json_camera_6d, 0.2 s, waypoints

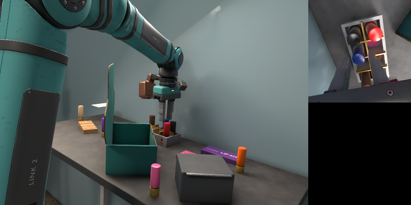R 44 56 949, -6 98 19, -68 10 -72, 32. Base. Camera 329, 6 -98 -19
{"arm": {"position": [0.044, 0.056, 0.949], "rotation": [0.727, 0.172, -0.664, -0.684, 0.103, -0.722], "gripper": 0.032}, "base": [0.000, 0.000, 0.000]}

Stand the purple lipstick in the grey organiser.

{"arm": {"position": [0.018, 0.029, 0.948], "rotation": [0.685, 0.158, -0.711, -0.727, 0.089, -0.681], "gripper": 0.032}, "base": [0.000, 0.000, 0.000]}
